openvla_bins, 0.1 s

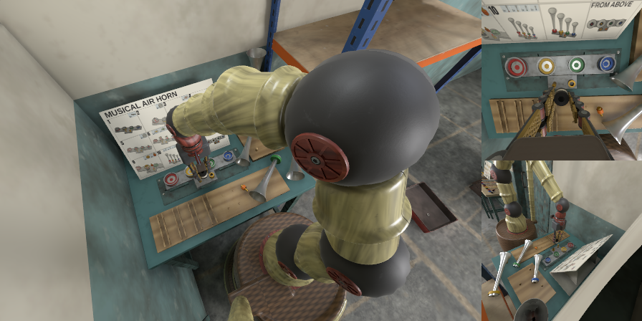R -144 41 743, 1 51 86, 89 -39 22, 30. Camera 774, 0 -51 -86

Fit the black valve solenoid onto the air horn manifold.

123 128 129 128 127 128 47
